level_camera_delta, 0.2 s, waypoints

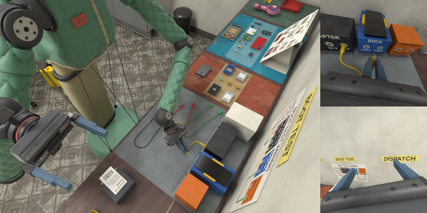R -153 388 141, 92 8 -39, -38 -11 -92, 110. L 119 982 386, 54 61 -58, -73 0 -68, 10. Base. Camera 1058, -1 83 56, 100 1 0

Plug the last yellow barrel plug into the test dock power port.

R500500500500500500500 L523514502503483502490 B500500500
